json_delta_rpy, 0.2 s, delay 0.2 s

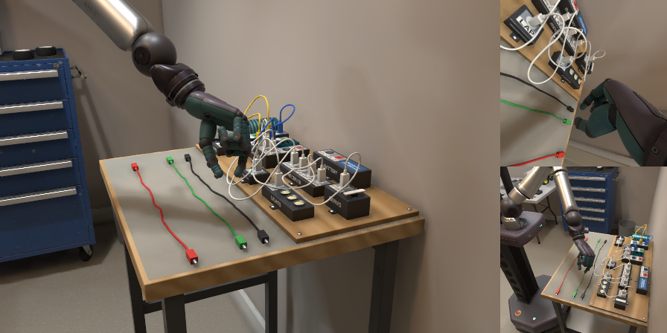R 516 -145 916, -15 -54 -83, 97 -26 -1, 7, tips 15 31 124, 15 63 126, 6 43 75, -10 41 66, -21 39 60. Base. Camera 265 -842 1190, 36 87 -34, 92 -39 -2

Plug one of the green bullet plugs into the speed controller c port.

{"arm": {"position": {"x": -2.5, "y": -19.8, "z": -19.4}, "rotation": {"roll": -3.6, "pitch": 0.2, "yaw": 3.9}, "grip": 0.07}}
